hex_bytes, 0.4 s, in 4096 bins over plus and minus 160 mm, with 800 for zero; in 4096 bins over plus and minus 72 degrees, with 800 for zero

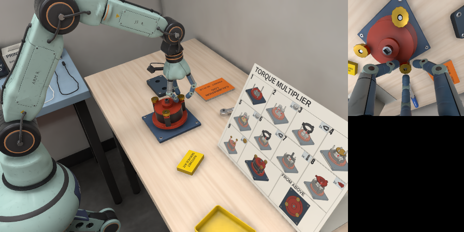R -70 691 990, 1 100 0, 62 0 79, 35, tips 0 -25 146, 22 13 147, -22 13 146. Base. Camera 791, -8 62 78, 99 14 0

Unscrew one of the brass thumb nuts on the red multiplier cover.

800800800807802DAEC1C800800800800800800800800800800800800
